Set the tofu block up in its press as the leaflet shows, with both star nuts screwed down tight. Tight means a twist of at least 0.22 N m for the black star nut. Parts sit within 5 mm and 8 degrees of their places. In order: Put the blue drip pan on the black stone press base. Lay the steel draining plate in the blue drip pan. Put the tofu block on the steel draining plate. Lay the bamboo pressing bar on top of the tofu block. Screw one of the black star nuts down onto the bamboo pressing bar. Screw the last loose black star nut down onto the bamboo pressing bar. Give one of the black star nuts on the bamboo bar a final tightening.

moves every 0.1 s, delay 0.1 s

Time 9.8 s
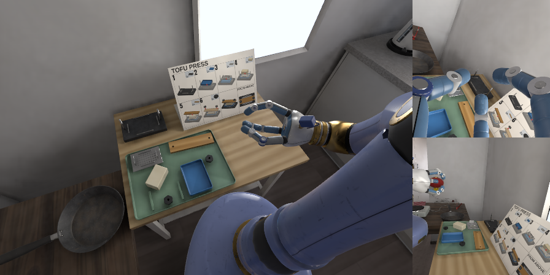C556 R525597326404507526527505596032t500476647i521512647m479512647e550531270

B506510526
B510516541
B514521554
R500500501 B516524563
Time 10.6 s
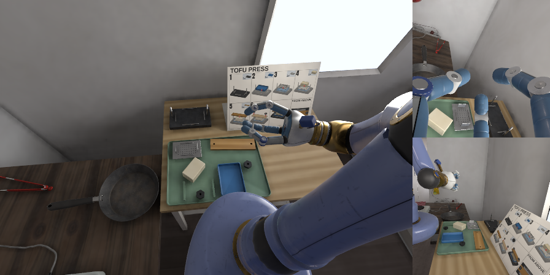C556 R525597326404507526527505596032t500476647i521512647m479512647e550531270

B510516541
B507510526
B503504511
hold
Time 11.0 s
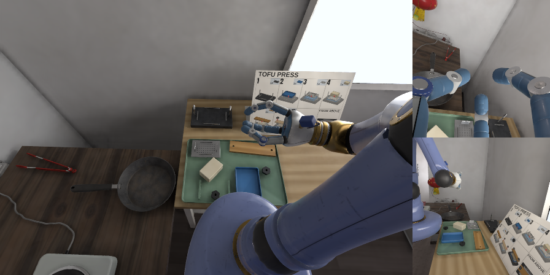C556 R525597326404507526527505596032t500476647i521512647m479512647e551531270

hold
hold
hold
hold
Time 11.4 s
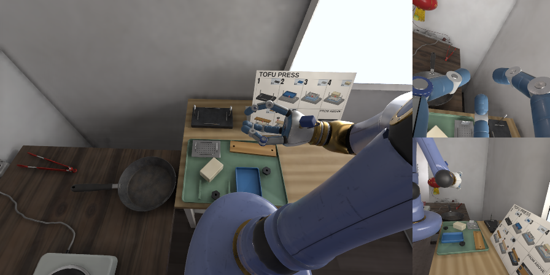C556 R525597326404507526527505596032t500476647i521512647m479512647e550531270

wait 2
R500500500
R499507499500499497500
R497521497501496492500
R496539494503492484500
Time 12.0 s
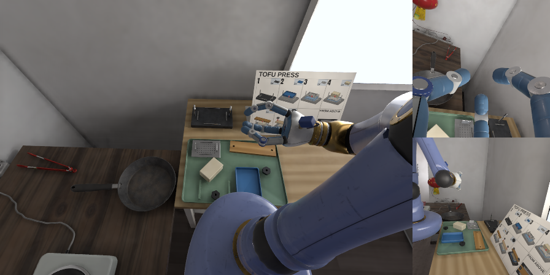C556 R525598326404509526526505596032t500476647i521512647m479512647e550531270

R497558489505486476500
R501573483508479470500e511505519
R509582479513472465500e508507524
R520584478517465463500e505507525
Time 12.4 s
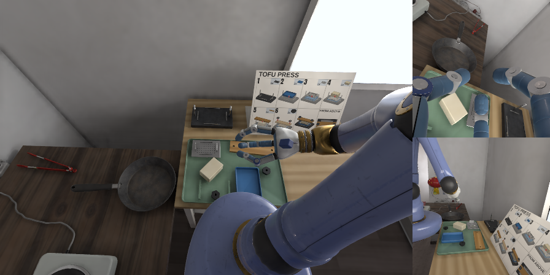C556 R524623321408538508505491599032t500476647i521512647m479512647e556533277

R532581481521458463500e503509527
R539574490523452466500e499510529
R540563502524450470500e494510529
R536551512523452475500e491509526
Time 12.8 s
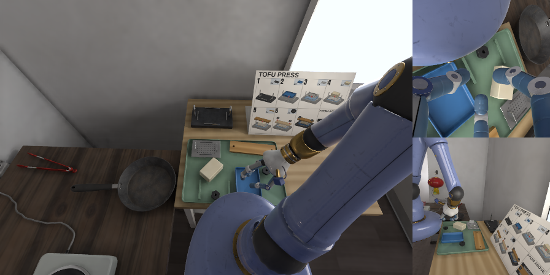C556 R538660312442579480440475576032t500476647i521512647m479512647e560538290

R528536517520458481500e490508522
R520525518516466486500e489506517
R511515515511476491500e490504512
R505507508506488495500
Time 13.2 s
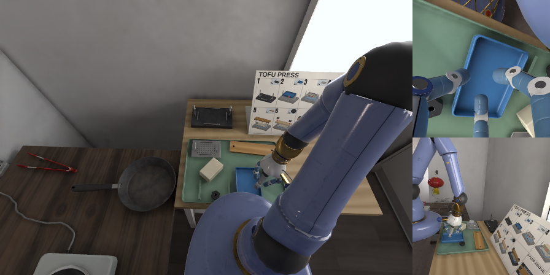C556 R551679318479596482403482516032t500476647i521512647m479512647e558543300

hold
hold
R500499500500500499500
hold
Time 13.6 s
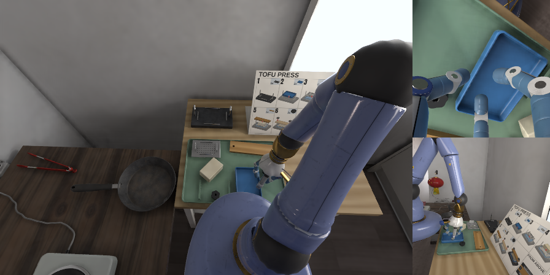C556 R553680321485598485401485505032t500476647i521512647m479512647e557543302

R500503500t500505500i495497500m505497500
R501510500
R501515500t500505500i495497500m505497500
R501516500t500505500i495497500m505497500
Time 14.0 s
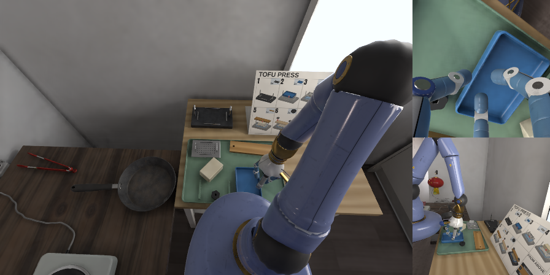C556 R553683321485598485401486505024t500480647i517510647m483510647e558546305

R501512500500501499500t500505500i495497500m505497500
R500506500t500505500i495497500m505497500
Rt500505500i495497500m505497500
Rt500505500i495497500m505497500
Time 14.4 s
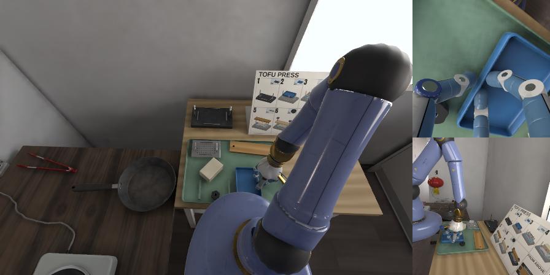C556 R553688321486598485401486506013t500486647i513507647m487507647e559548308

Rt500505500i494497500m506497500
Rt500501500i494496499m506496499
Rt500506497i493495496m507495496
Rt500518489i478487483m522487483
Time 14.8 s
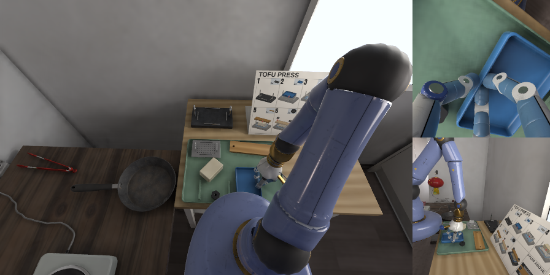C556 R553688321486598485401487506004t500489648i508505648m492505648e559548308

Rt500529479i467480467m533480467
Rt500533475i464478460m536478460
Ri465479461m535479461
Rt500531477i465479462m535479462
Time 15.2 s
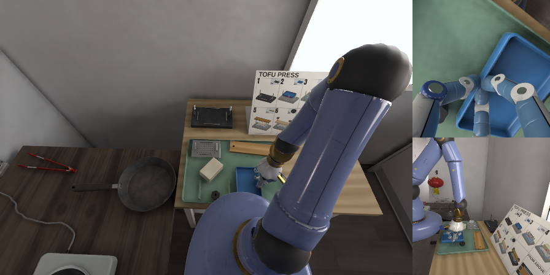C556 R553688321486598485401487506000t500491646i505504646m495504646e559548308

hold
hold
R499485502500501500500
R496472507500503500500
R489470519500511499500
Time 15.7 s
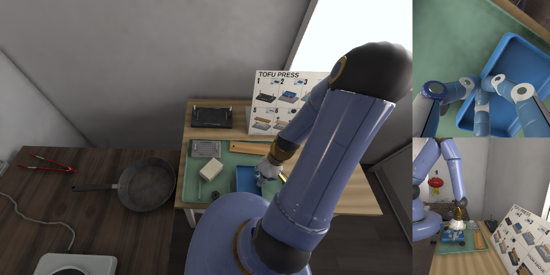C556 R552682322486598486401487508000t500492645i505504646m495504646e556544303

R482472533500519498500
R477476542500523498500
R474478547501525498500
R473480549501527498500
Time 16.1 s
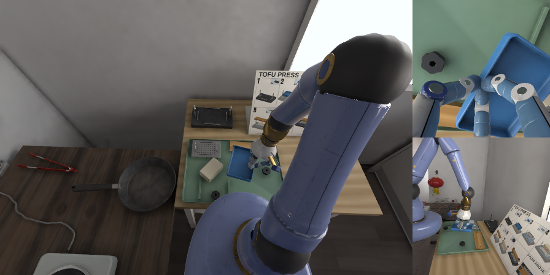C556 R544672337486598490407490535000t500492645i505504646m495504646e549541301

R472482549501528499500
R472484550501528499500
R472485551502528500500
R472487551502528500500
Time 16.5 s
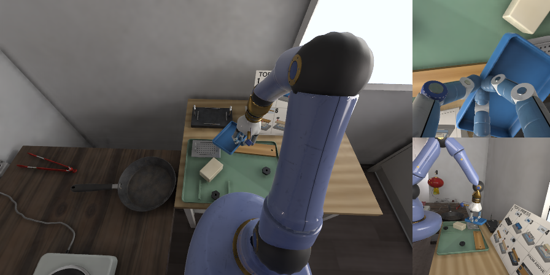C556 R530663361486599498433492574000t500492645i505504646m495504646e538543306

R472489551502528501500
R472492551502528501500
R472494551502527502500
R473498550502526502500
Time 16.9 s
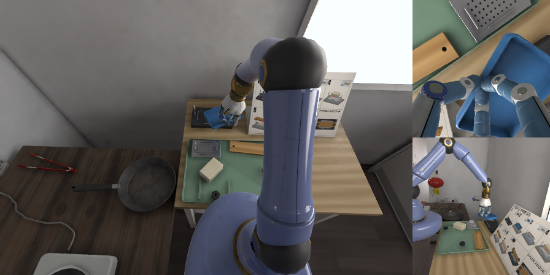C556 R518659384485599505469491595000t500492645i505504646m495504646e530550315

R474503547502525502500
R478514540502522502500
R484525531502517502500
R492533518502510501500
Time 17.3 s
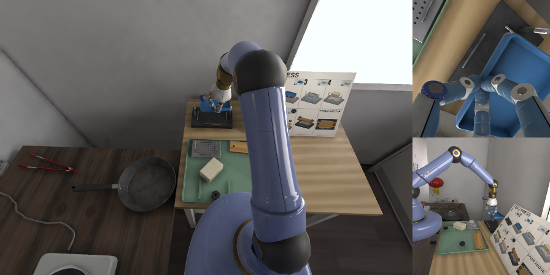C556 R509663400485598510498490599000t500492645i505504646m495504646e523559323

R498537507501504501500
R501533501
R502525499e498511507
R501513499
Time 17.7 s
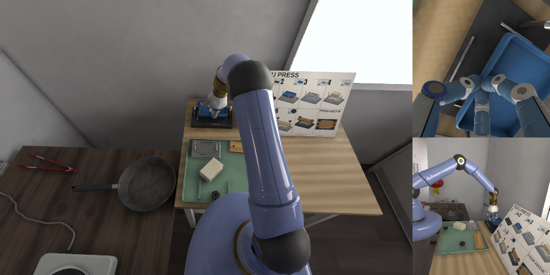C556 R507677404485598511505489599000t500492645i505504646m495504646e521569330

hold
R502500500501500500500
R501500500
hold
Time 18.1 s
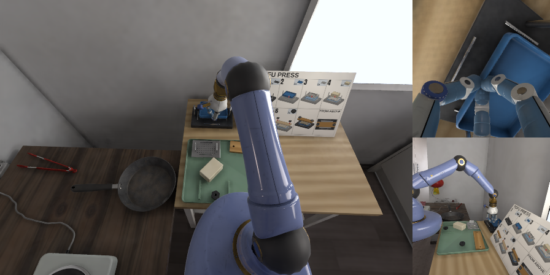C556 R507679404485598512505489599000t500492645i505504646m495504646e521570330

R500500498
R498502490501500500500
R495505483502500500500
R496508486
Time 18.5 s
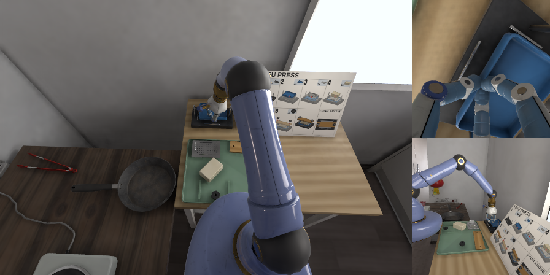C556 R506680401485598513504488599000t500492645i505504646m495504646e520569330

R499509494
R500506499
hold
hold
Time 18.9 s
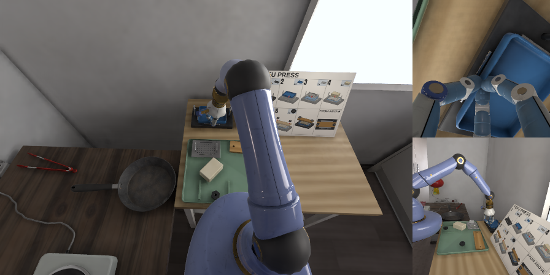C556 R506683398485598514505487599000t500492645i505505646m495505646e520568329

hold
Rt500516490i480487484m520487484
Rt500500501i499500500m501500500
Rt500499500i501500500m499500500
Rt500498500i501500500m499500500
Rt500498500i501499499m499499499
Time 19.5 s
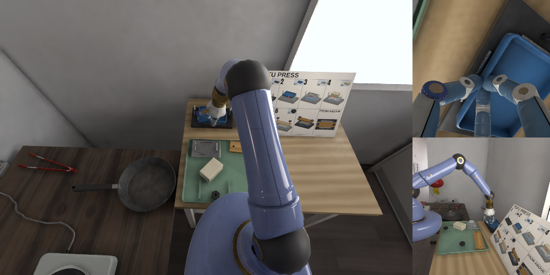C556 R506683398485598514505487599003t500491645i507507647m493507647e520568329

Rt500497500i501500499m499500499
Rt500489500i509503499m491503499
Rt500482501i515505499m486505499
Rt500486501i513505500m487505500
Rt500496501i507503501m490504501
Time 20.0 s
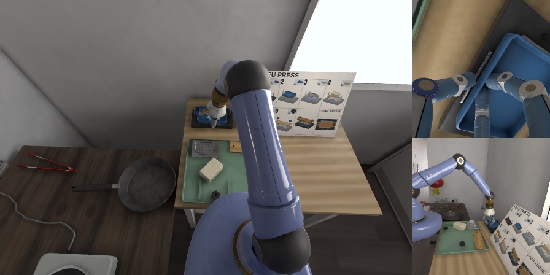C556 R506683398485598514504487599018t500481645i514509645m487509645e520568329

Ri501501501
Rm495502502
hold
hold
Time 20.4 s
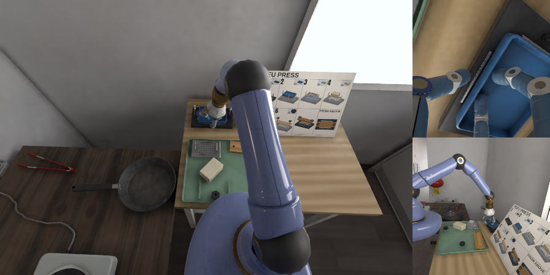C556 R506683398485598514504487599031t500477646i520512646m479512646e520568329

R499493499500502500500m497501502
R498480496500505500500
R492473486500516500500m501499500
R485478472500533499500m503498499
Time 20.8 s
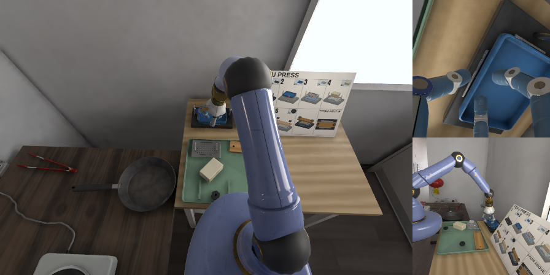C556 R505678397486598515511487598033t500477646i520512646m476513648e519565327

R479485463501545499500
R478491461503548500500
R479495461504548500500m501500500
R478499460505549500500m501500500
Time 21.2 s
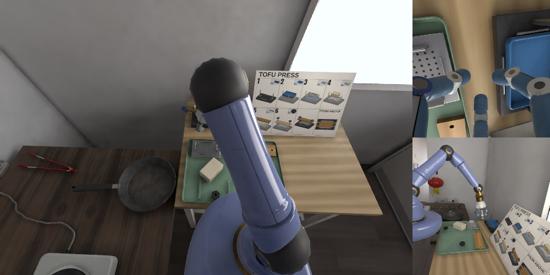C556 R496672379500597524575484564031t500477646i520512646m479511647e498554306

R477502461506547500500
R479504463507545499500
R483507470507537499500e450527453
R488511482505523499500
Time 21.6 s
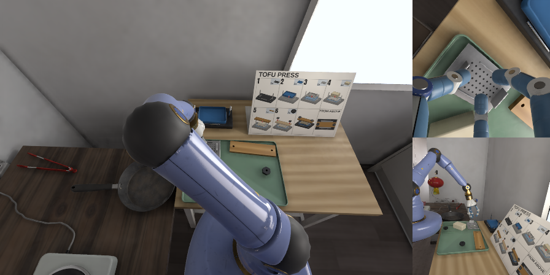C556 R488673365515595527598482510030t500477646i520512646m480512647e481558290

R495512491503512499500
R499506497
hold
hold
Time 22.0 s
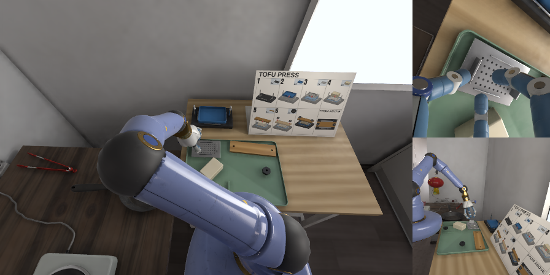C556 R486676361520594528598481493030t500477646i520512646m480512647e472565282

R500500500
R500503500
R500509499
R500510499
hold
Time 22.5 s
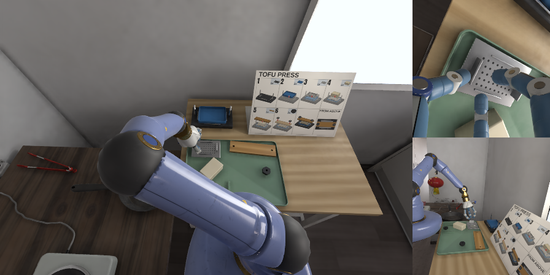C556 R486679361520594528598481493030t500477646i520512646m480512647e471567283

hold
R500500500
hold
R500503500t500504500i496497500m504498500
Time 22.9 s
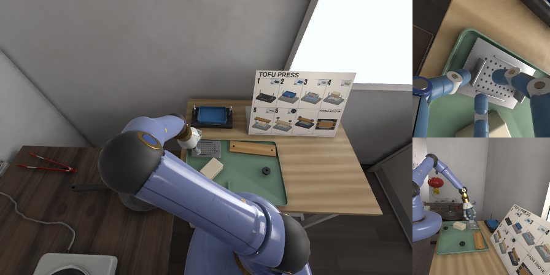C556 R486680361520594528598481493030t500477646i520512646m480512647e471567283

R500509499
R500512499t500504500i496497500m504498500
R500513498t500504500i496497500m504497500
R500509499t500504500i496498500m504497500
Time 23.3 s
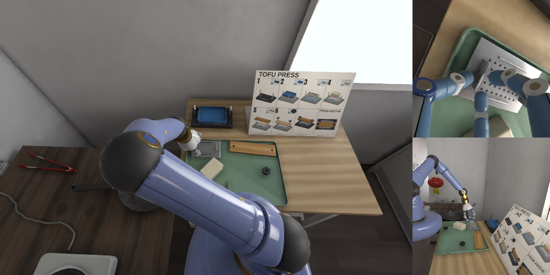C556 R486684361520594528598481493020t500482646i515509647m484509647e470569285

R500504499t500504500i496498500m505497500
Rt500504500i496497500m505498500
Rt500504500i496497500m505498500
Rt500504501i495497500m505497500
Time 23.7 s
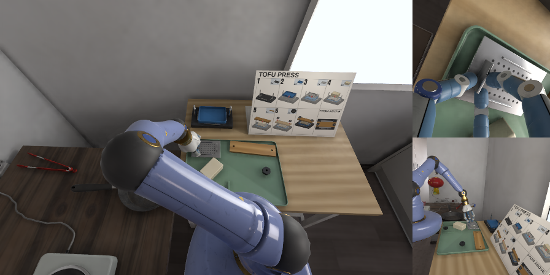C556 R486686360520594528598481493011t500486646i512507647m489507647e469570285

Rt500504500i495497499m505497499
Ri495497499m505497499
Rt500502499i498498499m502498499
Rt500514492i484490489m516490489
Rt500526483i471482474m529482474
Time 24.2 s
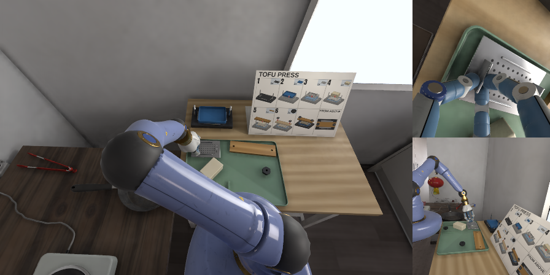C556 R486686360520594528598481493000t500490646i506505646m494504646e470570285

Rt500533475i464478461m536478461
Rt500531476
Rt500530477
Ri466478463
R500493500
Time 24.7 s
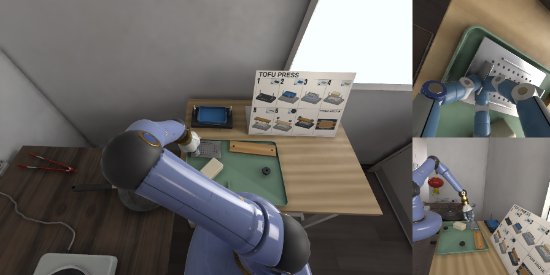C556 R486686360520594528598481493000t500492645i505505645m495504646e470570285

R500481500
R500471504
R502465511
R504469522
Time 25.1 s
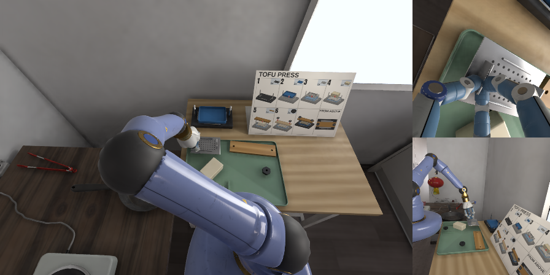C556 R486676362520594528598481493000t500492645i505505645m495504646e471566283

R507478537
R509489548500499500500
R509496552
R509501552
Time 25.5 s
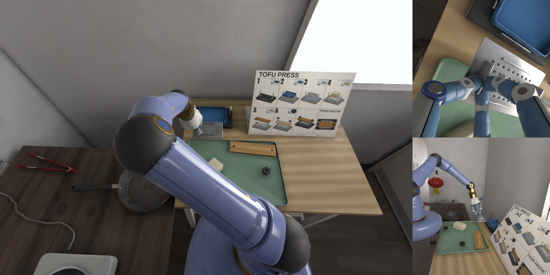C556 R489668381520594528598481494000t500492645i505505645m495504646e475568294

R509505552
R509508548
R507510543501499500500
R505511532
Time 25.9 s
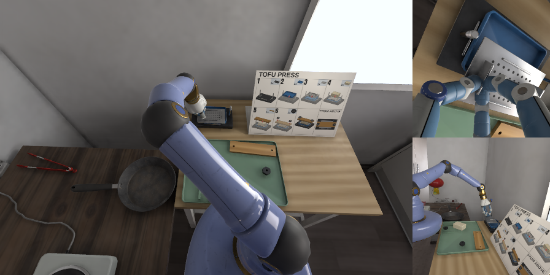C556 R493671400520594528598481494000t500492645i505505645m495504646e479576308

R503513518
R501510508
R500504502
hold
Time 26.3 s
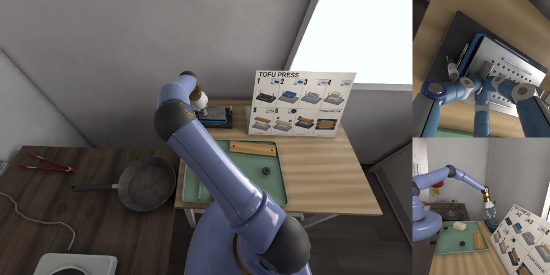C556 R494675408520594528598481494000t500492645i505505645m495504646e481583316

R500500500501500500500
R500500500
hold
hold
R500501499
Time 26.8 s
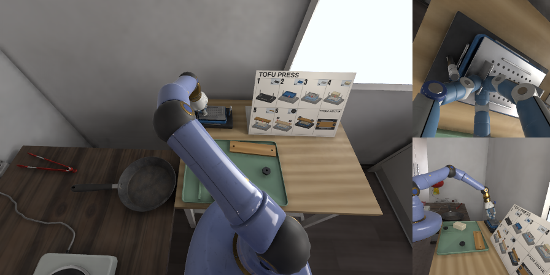C556 R494676408520594529598481494000t500492645i505505645m495504646e481583316

R500503498501500499500
R500504499
R500504500
R500505500
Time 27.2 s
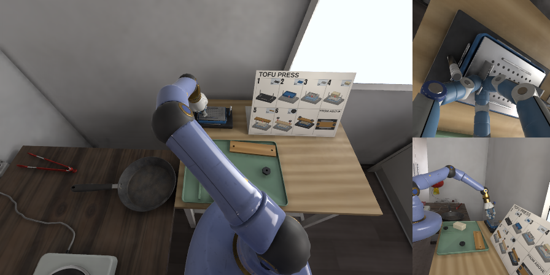C556 R494677408520593530598480494000t500492645i505505645m495504646e481584315

R500505500
R500505500
R500503500
R500501499
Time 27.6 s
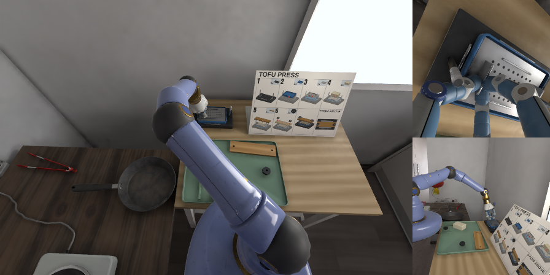C556 R494679408520593530598480494000t500492645i505505645m495504646e480585316

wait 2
Rt500526482i469481470m531481469
Rt500512494i485491490m515491490
Rt500499500i500500501m500500501
Rt500499500i501500500m499500500
